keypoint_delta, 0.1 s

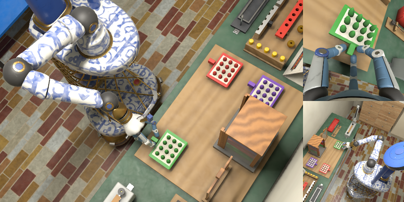R -161 1437 375, 55 73 -40, -59 0 -81, 26, tips 0 -28 147, 15 9 147, -15 9 147. Base. Camera 2305, -10 93 35, 99 11 0

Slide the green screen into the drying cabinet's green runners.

R500500500495500494504500506t500509503i495497500m505497500 B500500500
